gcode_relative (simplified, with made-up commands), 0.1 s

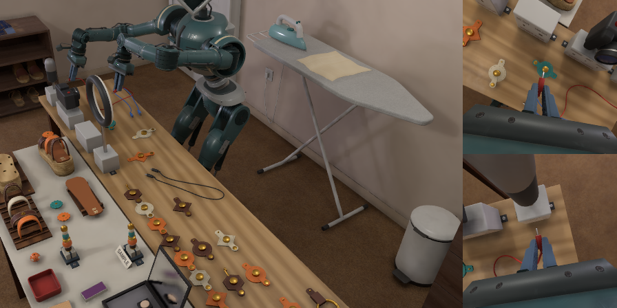R 539 -353 107, 33 -2 -94, -3 -100 1, 10. L 444 -35 176, 30 7 -95, 26 -97 1, 10. Base. Camera 1174 1758 1211, -49 -64 -59, -81 58 5

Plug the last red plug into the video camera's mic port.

T1 G91 G1 X1.2 Y2.8 Z-13.0 A0.0 B0.0 C0.0 S0.0
T2 G91 G1 X0.0 Y0.0 Z0.0 A0.0 B0.0 C0.0 S0.4
